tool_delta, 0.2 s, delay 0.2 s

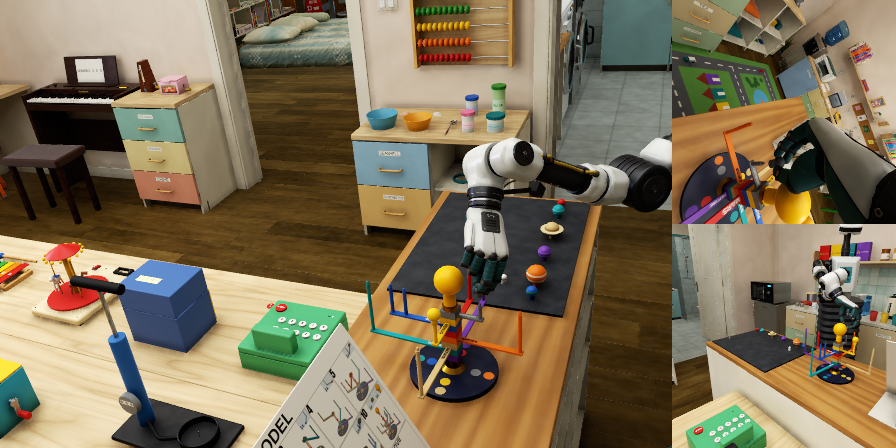R 181 666 964, -31 95 -3, 7 0 -100, 9, tips 15 33 124, 24 58 126, 6 57 125, -10 43 56, -22 41 51. Base. Camera 894, -6 46 88, 99 13 0

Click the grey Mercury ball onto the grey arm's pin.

R502500505494501502491t503515495i497489496m500495498r500499500l500500500 B500500500
